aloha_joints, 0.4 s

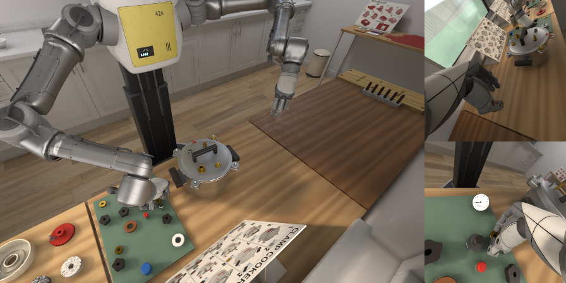R joints 47 54 -63 92 100 -72 -87, 550 -271 15, 5 -9 -99, -55 83 -11, 7, tips 17 34 123, 19 67 124, 7 47 76, -11 44 67. L joints 71 80 -82 119 89 -35 -2, 602 270 232, 0 0 -100, -57 82 0, 32, tips 15 -27 135, 26 -74 136, 7 -75 136, -11 -43 71. Torso joints 801. Base. Camera 956 -342 703, -55 44 -71, 61 79 2
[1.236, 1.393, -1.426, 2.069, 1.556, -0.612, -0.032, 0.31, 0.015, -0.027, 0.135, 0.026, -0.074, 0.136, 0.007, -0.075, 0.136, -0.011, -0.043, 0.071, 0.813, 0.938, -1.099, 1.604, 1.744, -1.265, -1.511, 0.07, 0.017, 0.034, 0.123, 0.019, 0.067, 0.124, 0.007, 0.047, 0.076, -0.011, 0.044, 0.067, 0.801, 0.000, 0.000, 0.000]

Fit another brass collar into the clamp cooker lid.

[1.236, 1.394, -1.426, 2.069, 1.556, -0.612, -0.032, 0.30, 0.014, -0.027, 0.134, 0.026, -0.074, 0.136, 0.007, -0.075, 0.135, -0.011, -0.043, 0.071, 0.837, 0.980, -1.073, 1.676, 1.769, -1.293, -1.460, 0.00, 0.018, 0.045, 0.119, 0.020, 0.058, 0.120, 0.007, 0.048, 0.072, -0.011, 0.045, 0.064, 0.801, 0.000, 0.000, 0.000]
